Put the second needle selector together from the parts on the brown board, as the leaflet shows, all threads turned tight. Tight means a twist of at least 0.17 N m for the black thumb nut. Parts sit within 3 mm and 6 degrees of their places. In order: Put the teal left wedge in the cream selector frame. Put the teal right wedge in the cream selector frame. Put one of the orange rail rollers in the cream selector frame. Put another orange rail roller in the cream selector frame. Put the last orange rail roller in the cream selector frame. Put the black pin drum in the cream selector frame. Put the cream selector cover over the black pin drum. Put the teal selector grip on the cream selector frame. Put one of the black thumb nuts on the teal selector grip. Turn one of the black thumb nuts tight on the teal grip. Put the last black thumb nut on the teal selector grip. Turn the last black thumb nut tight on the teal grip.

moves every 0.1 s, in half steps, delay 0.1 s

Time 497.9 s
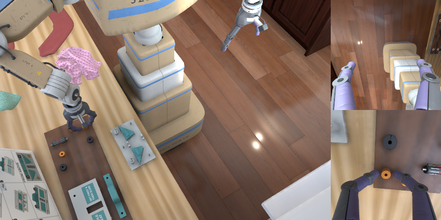C560 R420759383500600500414500449028t500478646i500522647e378656393 L567702439500600500413500450126t500575646i500426647e594613484

Rt500506500i500495500
Rt500506500i500495500
Rt500502499i500498499
Rt500505497i500491496
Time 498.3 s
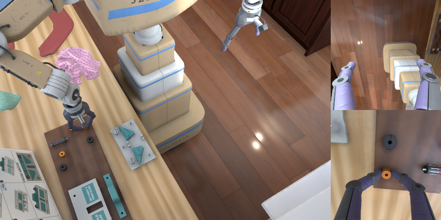C560 R420758383500600500414500449017t500485647i500518647e378656393 L567702439500600500413500450126t500575646i500426647e594613484

Rt500510495i500483493
Rt500513494i500480491
hold
R500492502t500513495i500482493
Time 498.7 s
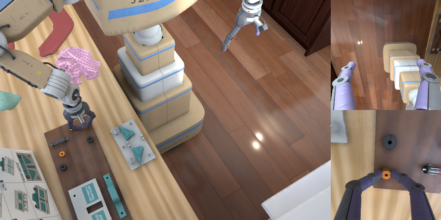C560 R420759383500600500414500449014t500485646i500516646e378656393 L567702439500600500413500450126t500575646i500426647e594613484

R500484502
R504470501
R512454498500498500500
R530448490500496500500
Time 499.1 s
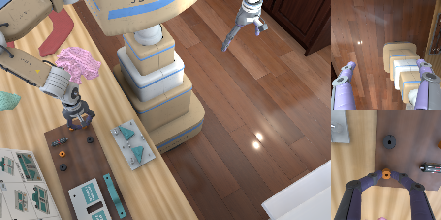C560 R420755383500600500414500449014t500486646i500516646e377655394 L567702439500600500413500450126t500575646i500426647e594613484

R554450477500496502500
R577460466500494502500
R592474460500494500500
R594484461500494500500
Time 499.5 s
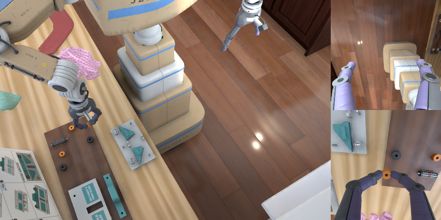C560 R433745376500600500416500446014t500486646i500516646e390650385 L567702439500600500413500450126t500575646i500426647e594613484

R599486459500492500500
R599488457500492500500
R599490457498494500500
R599490457498494500500
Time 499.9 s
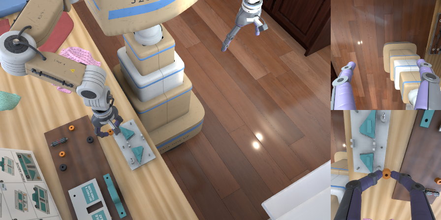C560 R452743368499600501419500442014t500486646i500516646e406649380 L567702439500600500413500450126t500575646i500426647e594613484

R599490459498494500500
R594498461498494498500
R586514463498494498500
R565528471498494500500
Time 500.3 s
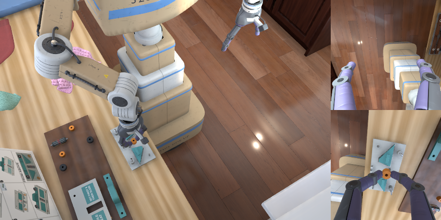C560 R473743358500600501421500438014t500486646i500516646e430650379 L567702439500600500413500450126t500575646i500426647e594613484

R541540481498494500500
R519540493
R505532497
R498516500
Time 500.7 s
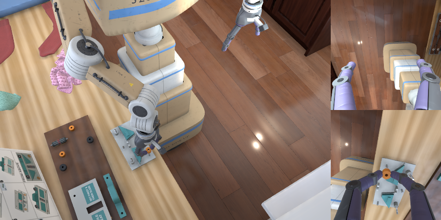C560 R484751354499600501424500435014t500486646i500516646e446657382 L567702439500600500413500450126t500575646i500426647e594613484

R496506501
R496500501498500500500
hold
hold
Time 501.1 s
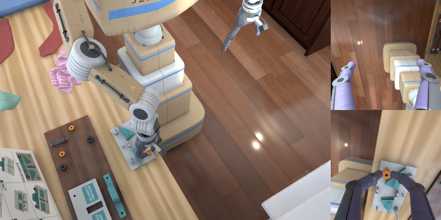C560 R484753353500600500424500435014t500486646i500516646e446658382 L567702439500600500413500450126t500575646i500426647e594613484

hold
Rt500512495i500481492
R497496504
hold
R497498504
R497498504
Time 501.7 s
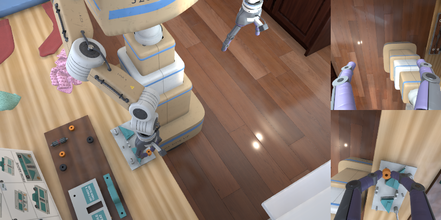C560 R484753353500600500424500435014t500486646i500516646e445658382 L567702439500600500413500450126t500575646i500426647e594613484

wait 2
R497502504
R497508504498500502500
R499508504
R499506504
